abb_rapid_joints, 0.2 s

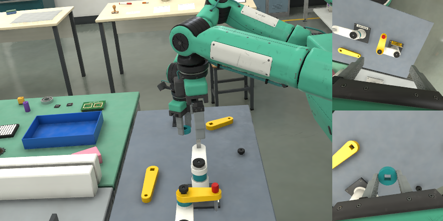R joints 117 26 -121 100 -68 68 97, 583 -106 141, 1 1 -100, -56 -83 -1, 42. L joints 142 44 -121 90 -55 98 -141, 567 300 399, 0 0 -100, 0 100 0, 110. Torso joints 576. Base. Camera 630 1148 888, 1 -88 -47, -99 4 -10
T_ROB_R: MoveAbsJ [117.3,26.0,-121.3,99.7,-67.8,68.4,96.7], vmax, fine, tool0;
T_ROB_R: g_MoveTo 41.9;
T_ROB_L: MoveAbsJ [141.5,43.5,-121.2,89.6,-55.1,98.1,-141.5], vmax, fine, tool0;
T_ROB_L: g_MoveTo 110.0;
Set_torso [576.1];
Set_base [0.0,0.0,0.0];

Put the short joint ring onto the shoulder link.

T_ROB_R: MoveAbsJ [120.1,25.0,-117.9,98.6,-64.5,72.8,92.5], vmax, fine, tool0;
T_ROB_R: g_MoveTo 32.0;
T_ROB_L: MoveAbsJ [141.5,43.5,-121.2,89.5,-55.1,98.1,-141.6], vmax, fine, tool0;
Set_base [0.0,-0.1,0.0];
